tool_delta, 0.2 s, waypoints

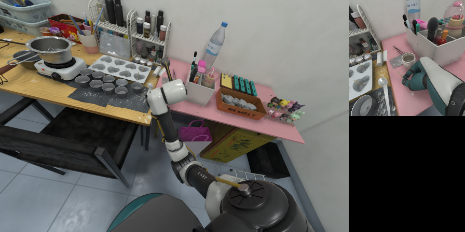R 36 391 470, -48 73 49, 75 6 65, 0, tips 15 40 125, 17 53 126, 6 44 70, -10 41 62, -21 39 57. Base. Head -38 36. Camera 430, 17 78 61, 98 -21 0

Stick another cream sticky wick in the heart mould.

R491500509t500504499i501496499m500500500r500500500l501500500 B500500500
